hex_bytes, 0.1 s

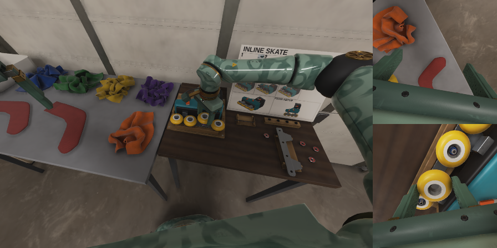R 78 427 362, 0 100 0, -53 0 85, 59. L -366 208 183, 0 100 0, -81 0 -59, 110. Base. Camera 1316, 0 80 61, 100 0 0

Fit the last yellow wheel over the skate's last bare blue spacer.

8017F680E8008008008E7800800800800800800000800800800
